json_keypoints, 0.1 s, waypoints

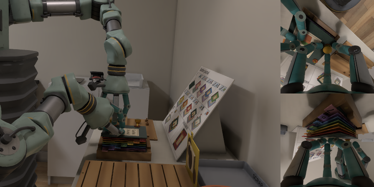R 468 -4 889, 62 53 -58, -35 84 40, 5, tips 0 -11 147, 9 5 147, -9 5 146. L 452 81 895, -1 -2 -100, -88 47 0, 29, tips 0 23 146, 19 -11 146, -20 -11 146. Base. Camera 414 -905 1168, 12 98 -18, 99 -11 6
{"right": {"points": [393.4, -68.2, 958.4, 472.3, -14.9, 884.2, 463.3, 6.5, 894.5], "thumb": [0.0, -10.8, 146.5], "index": [9.4, 5.3, 147.0], "middle": [-9.0, 5.3, 146.5]}, "left": {"points": [453.3, 84.2, 1014.6, 430.3, 93.0, 894.6, 473.9, 69.9, 894.7], "thumb": [0.0, 23.3, 146.0], "index": [18.9, -11.1, 145.5], "middle": [-20.0, -11.0, 145.8]}, "base": [0.0, 0.0, 0.000]}

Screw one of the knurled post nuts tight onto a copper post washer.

{"right": {"points": [393.9, -67.9, 956.1, 473.1, -16.4, 880.8, 463.1, 8.0, 892.3], "thumb": [0.0, -14.0, 148.2], "index": [12.4, 4.9, 147.8], "middle": [-9.3, 5.6, 146.6]}, "left": {"points": [452.6, 84.8, 1014.0, 426.5, 84.8, 894.0, 478.5, 78.9, 894.1], "thumb": [0.0, 24.8, 146.0], "index": [21.1, -12.8, 145.5], "middle": [-21.5, -11.7, 145.8]}, "base": [0.3, 0.3, 0.001]}
